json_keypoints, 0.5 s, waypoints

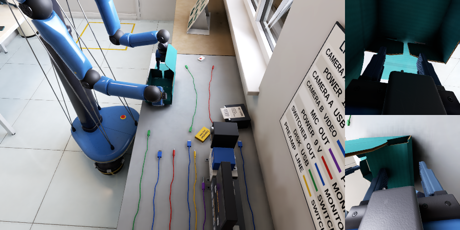R 522 -62 832, -6 66 -75, 25 -72 -65, 64. L 444 202 828, 0 0 -100, -97 -23 -1, 63. Base. Camera 860 -898 1720, -20 62 -75, 95 32 1
{"right": {"points": [529.3, -141.0, 922.8, 511.7, -32.2, 859.5, 532.3, -92.6, 805.3]}, "left": {"points": [443.0, 201.3, 947.5, 403.4, 192.1, 827.3, 483.7, 211.1, 827.7]}, "base": [0.0, 0.0, 0.000]}

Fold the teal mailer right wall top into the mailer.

{"right": {"points": [495.6, -54.5, 928.8, 498.0, 25.5, 833.5, 516.6, -32.2, 808.2]}, "left": {"points": [439.7, 201.6, 937.3, 399.3, 192.3, 817.2, 480.6, 211.3, 817.5]}, "base": [-0.1, -0.1, 0.000]}
